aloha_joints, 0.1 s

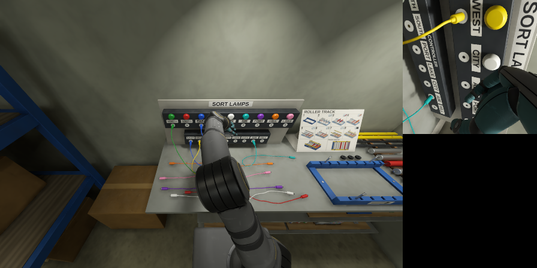R joints -62 31 -61 95 -29 38 18, 562 -15 281, -2 -71 -71, 100 -3 0, 17, tips 12 19 104, 12 60 105, 5 37 62. Torso joints 581. Base. Head 0 42. Camera 24 161 740, 75 0 -66, 0 -100 0
[-1.087, 0.546, -1.066, 1.659, -0.510, 0.670, 0.313, 0.21, 0.012, 0.019, 0.104, 0.012, 0.060, 0.105, 0.005, 0.037, 0.062, 0.581, 0.000, 0.000, 0.000, 0.001, 0.725]

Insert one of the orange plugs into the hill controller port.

[-1.087, 0.546, -1.065, 1.660, -0.510, 0.669, 0.313, 0.21, 0.013, 0.018, 0.104, 0.012, 0.060, 0.105, 0.005, 0.036, 0.062, 0.581, 0.000, -0.050, -0.002, 0.002, 0.725]
